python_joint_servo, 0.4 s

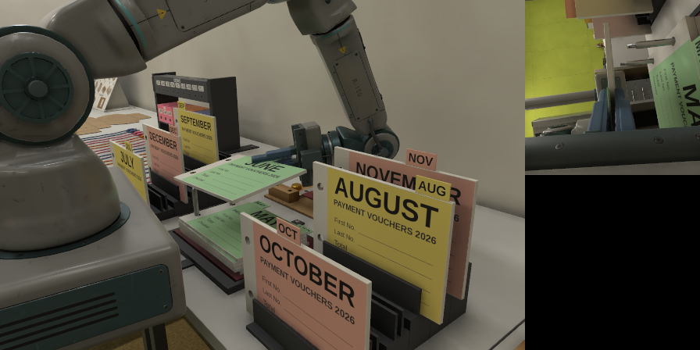R joints -9 63 -3 89 34 107 102, 407 157 143, -90 42 -13, 12 -5 -99, 6. Torso joints 559. Base. Camera 73 -509 364, 43 85 -31, 88 -47 -5
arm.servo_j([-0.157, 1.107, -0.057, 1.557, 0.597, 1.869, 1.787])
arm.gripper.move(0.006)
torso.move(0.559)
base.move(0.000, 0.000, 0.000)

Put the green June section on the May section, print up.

arm.servo_j([-0.156, 1.127, -0.059, 1.548, 0.602, 1.868, 1.794])
arm.gripper.move(0.000)
